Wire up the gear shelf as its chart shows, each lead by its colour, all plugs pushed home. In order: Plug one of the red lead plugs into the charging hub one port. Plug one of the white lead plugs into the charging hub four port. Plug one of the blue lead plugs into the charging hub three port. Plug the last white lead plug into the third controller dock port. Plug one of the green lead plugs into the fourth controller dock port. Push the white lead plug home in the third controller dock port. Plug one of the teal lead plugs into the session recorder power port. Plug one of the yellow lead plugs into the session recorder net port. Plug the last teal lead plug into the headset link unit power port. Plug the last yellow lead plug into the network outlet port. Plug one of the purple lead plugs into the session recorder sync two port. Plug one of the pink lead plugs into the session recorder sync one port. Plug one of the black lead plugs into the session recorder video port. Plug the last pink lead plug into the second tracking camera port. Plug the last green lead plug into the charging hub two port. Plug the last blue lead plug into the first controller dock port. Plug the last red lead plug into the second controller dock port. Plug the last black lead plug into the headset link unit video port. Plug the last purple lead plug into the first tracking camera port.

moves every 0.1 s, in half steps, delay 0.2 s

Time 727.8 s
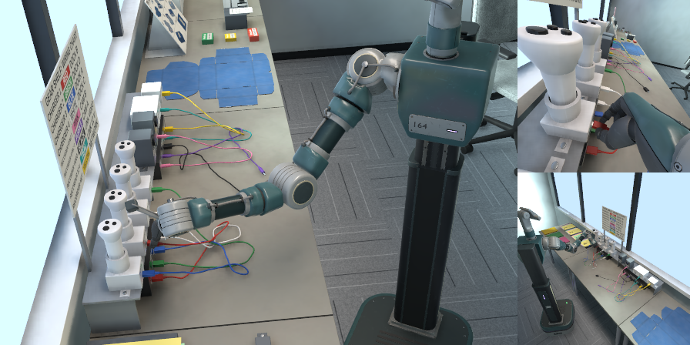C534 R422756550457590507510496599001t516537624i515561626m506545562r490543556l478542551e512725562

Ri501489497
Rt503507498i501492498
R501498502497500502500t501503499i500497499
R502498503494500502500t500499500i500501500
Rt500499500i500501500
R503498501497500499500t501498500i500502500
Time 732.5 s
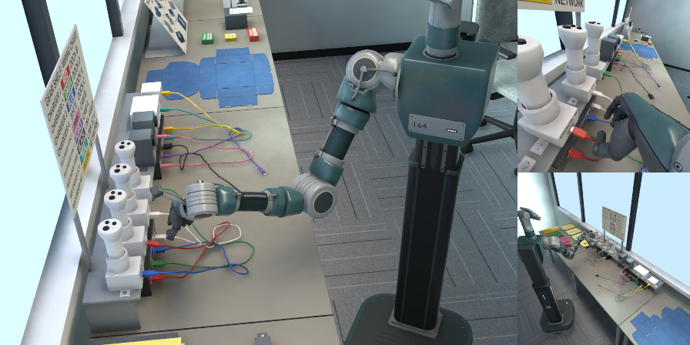C534 R430753556455589498494499600014t517527606i517567608m507544574r490540566l478539559e525737568

R491514489r500500501
R493512490499500498500t501504500
R496510493t501500500i500498500r500500499
R497506495t501502499i501496499m500500498r500500498l500500499
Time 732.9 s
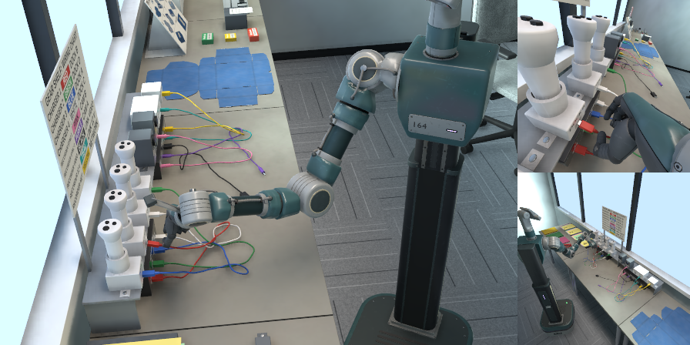C534 R428757554457590498494499600012t517527606i518565608m507544574r490540567l479539559e523735566

R499502498t500500499i500499500m499500500r500500499l500499500
Rt500502500i500502500
Rm500500501r500500501l500500501
hold
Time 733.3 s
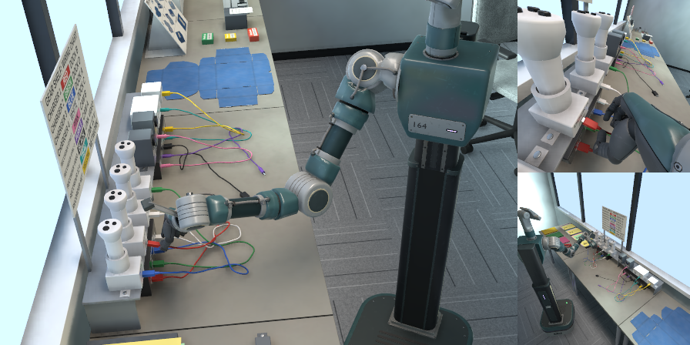C534 R426758553457590498494499600010t518528606i518562607m506543574r490540565l479539559e522734565

R503500501
hold
hold
R503504501
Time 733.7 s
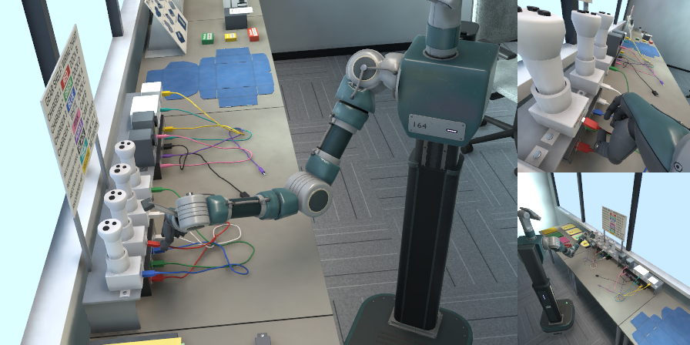C534 R426759553457590498494499600010t517530606i518565608m506543574r490540566l479539560e522734565

R502510499
R500514500
R500512500
R498512501
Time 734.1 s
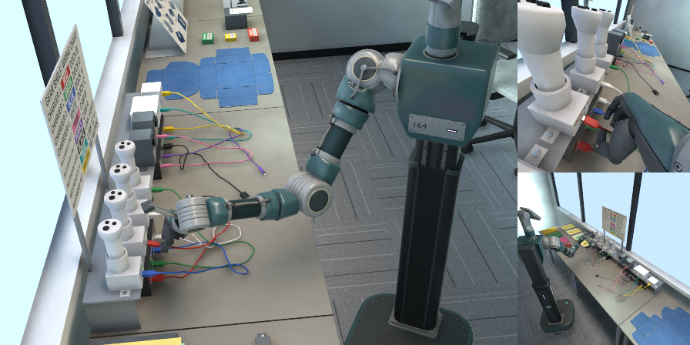C534 R426760552457590498494499600010t517530606i518565608m506543574r490540566l479539560e522734565

R497510499
R497508499
R498504501
hold
